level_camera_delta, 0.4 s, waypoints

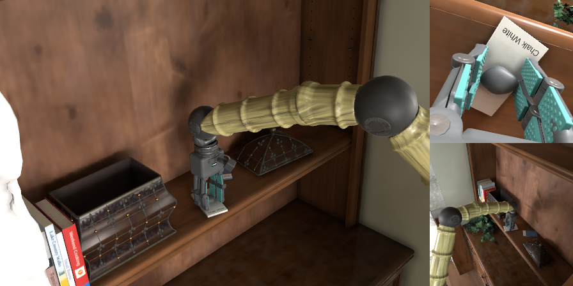R -62 799 1148, -1 100 -2, -74 -2 -67, 43. Camera 2121, -3 48 88, 100 6 0

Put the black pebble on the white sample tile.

R500500500500500500517
